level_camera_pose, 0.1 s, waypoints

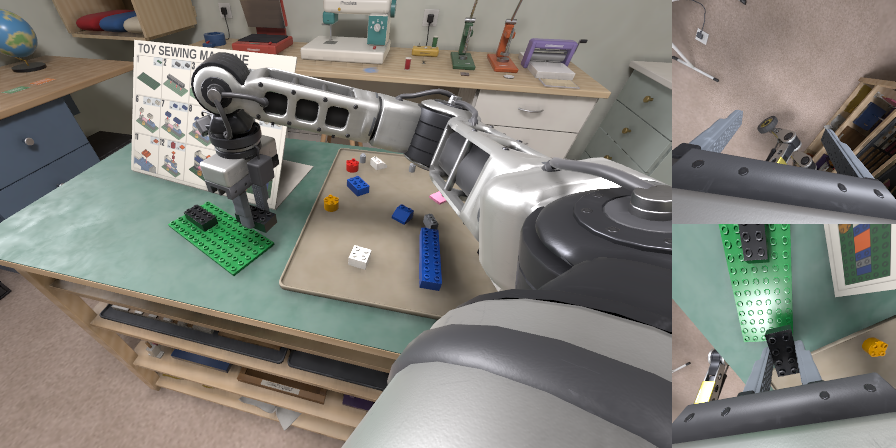R -138 325 387, 1 100 -1, 47 1 88, 30. L -511 283 -250, 0 100 0, -5 0 100, 110. Base. Head -47 42. Camera 406, 0 67 74, 100 0 0
R465581347501600499547501588030 L372571187500600500495500600110 B500500500 E500500

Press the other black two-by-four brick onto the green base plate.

R451581350500600500556500583020 E504499
